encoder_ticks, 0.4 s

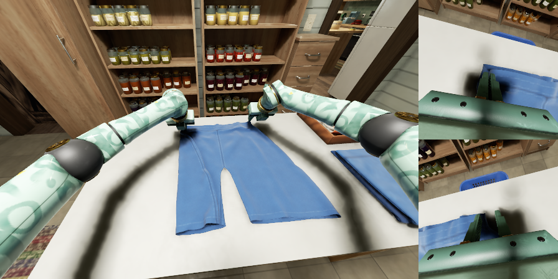R joints 98 35 -91 64 -129 67 18, 753 -285 43, 54 0 -84, -2 -100 -1, 30. L joints 89 7 -74 55 74 -85 -108, 736 58 29, 50 -2 -87, -1 -100 2, 3. Torso joints 218. Base. Head -6 43. Camera 204 -9 436, 73 -7 -68, -10 -100 0
3167,2447,1013,2775,584,2807,2253,30,3066,2124,1203,2670,2887,1086,825,3,218,0,0,2048,1983,2536

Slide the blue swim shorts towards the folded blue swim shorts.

3242,2450,988,2809,625,2951,2195,30,3066,2124,1203,2671,2888,1086,825,0,218,0,0,2048,1983,2536
